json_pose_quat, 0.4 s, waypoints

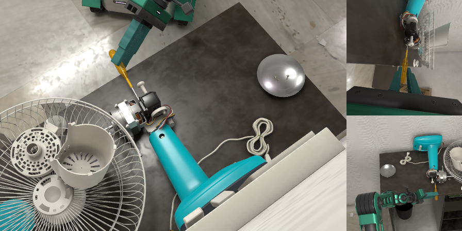R 967 155 32, 81 -39 -44, 29 -38 88, 17. Camera 1404 372 901, -34 -6 -94, -17 98 0
{"arm": {"position": [0.967, 0.155, 0.032], "rotation": [0.417, 0.763, 0.370, 0.328], "gripper": 0.017}}

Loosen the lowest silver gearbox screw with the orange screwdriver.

{"arm": {"position": [0.969, 0.153, 0.035], "rotation": [0.115, 0.896, 0.349, 0.248], "gripper": 0.008}}
